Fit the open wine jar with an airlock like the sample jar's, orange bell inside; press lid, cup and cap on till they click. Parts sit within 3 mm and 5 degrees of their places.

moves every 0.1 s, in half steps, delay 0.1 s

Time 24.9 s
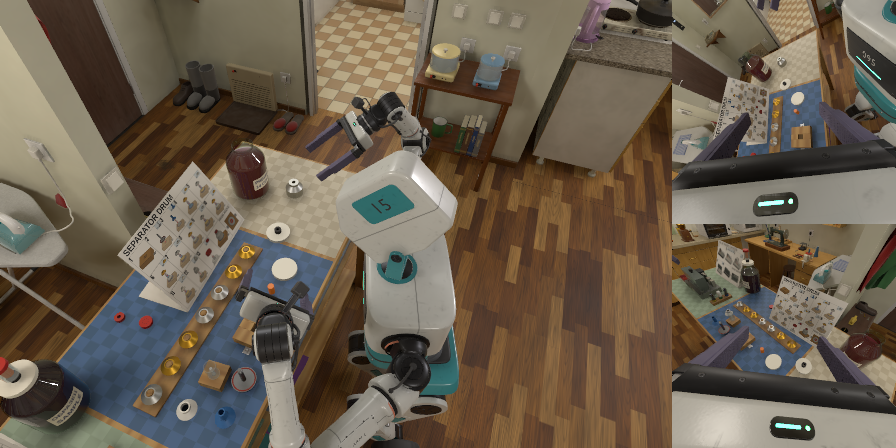C551 R488714475420553472472508596128e570738529 L472717375487561578589543482128e491739282

hold
R500496500 L500494500
R500482500e500482500 L500482500e500482500
R500466500e498466500 L500466500e500466498
R500454500e502454498 L500454500e500456502
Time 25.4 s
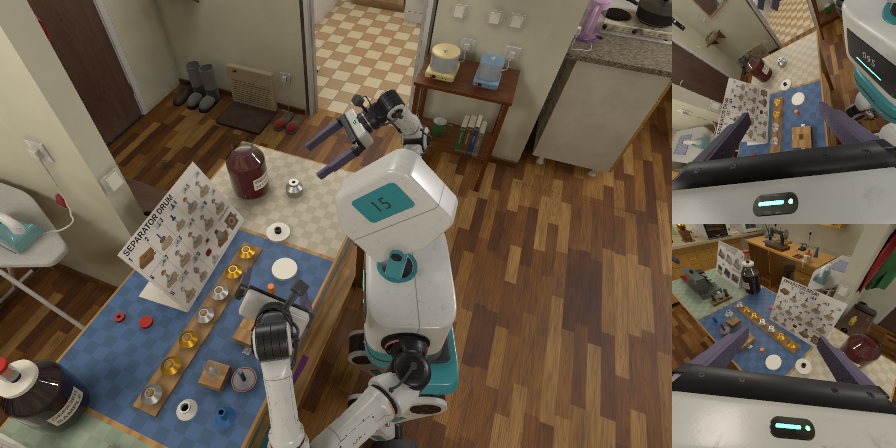C551 R487711475420553472472508596128e571736529 L471714375487561578589542482128e491737282

R500454500e505454497 L500454500e497458503
R500456500e502456498 L500458500e498458502
R500458500e500458500 L500460500e500458500
R500458500e500458500 L500460500e500458500
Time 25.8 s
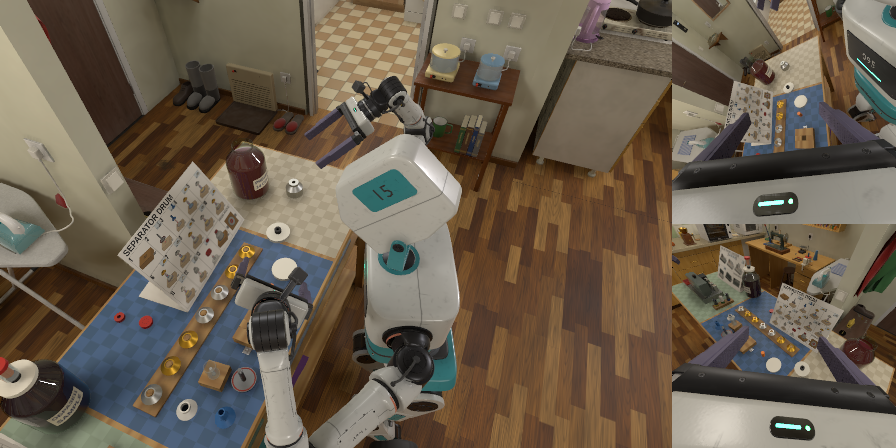C551 R488701475420553472472508596128e571726529 L471705375487561578589542482128e491728283

R500458500e500458500 L500458500e500458500
R500462500e498462502 L500462500e500460498
R500474500e493476505 L500474500e503470495
L500490500
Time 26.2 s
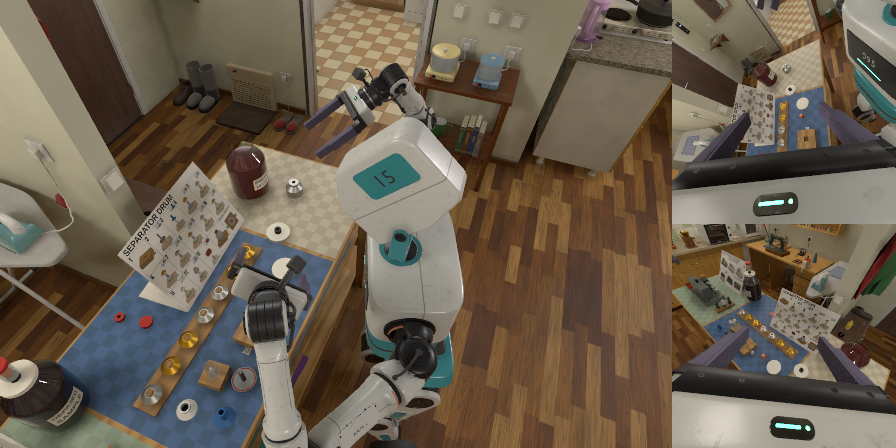C551 R488693475420553472472508596128e571717529 L472696375487561578589542482128e491719283

L500498500
hold
hold
hold
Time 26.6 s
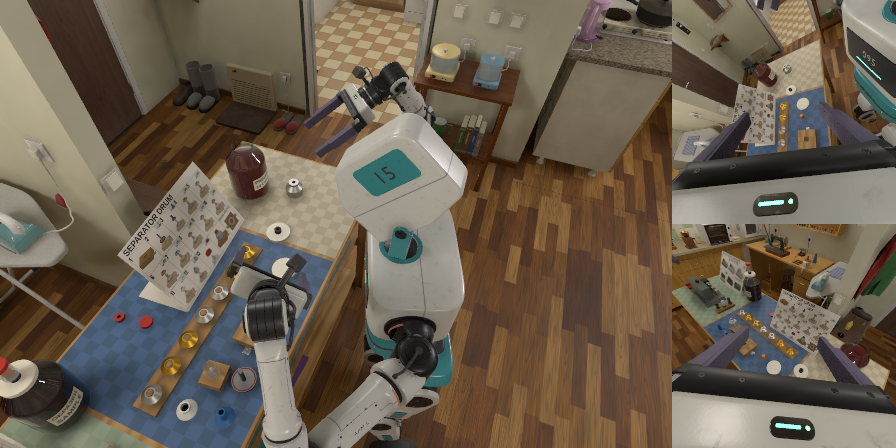C551 R488692475420553472472508596128e570716529 L472696375487561578589543482128e491717282

R489528504502502492491
R476558509503504486500
R461580512502504480500
R454592515503506476500
